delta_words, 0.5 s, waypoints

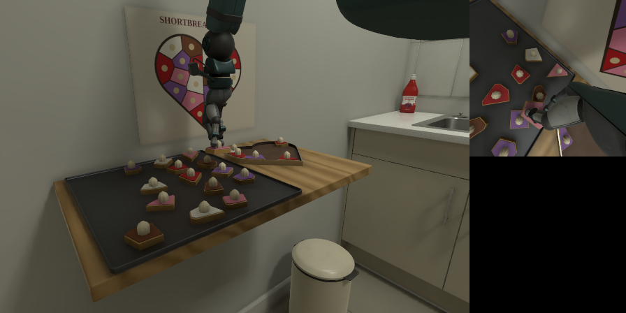R -31 166 651, 34 80 -50, -44 60 66, 0, tips 47 35 121, 20 45 119, 5 40 64. Base. Camera 234, 0 30 96, 100 1 0

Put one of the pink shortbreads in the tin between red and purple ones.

R right 108 down 2 away 61 ccw 29t498501500i500499499m500500500 B500500500
